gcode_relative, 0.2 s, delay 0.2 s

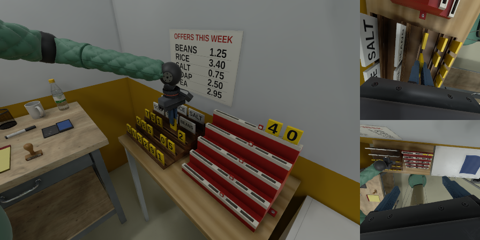R 654 -230 678, 0 0 -100, 0 -100 0, 110. L 702 92 93, 0 0 -100, -95 30 0, 7. Camera 199 -256 474, 72 45 -53, 51 -86 -3

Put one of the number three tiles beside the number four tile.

T1 G91 G1 X0.4 Y-0.3 Z-0.2
T2 G91 G1 X1.6 Y-35.1 Z29.0 A0.0 B0.0 C0.0 S0.0
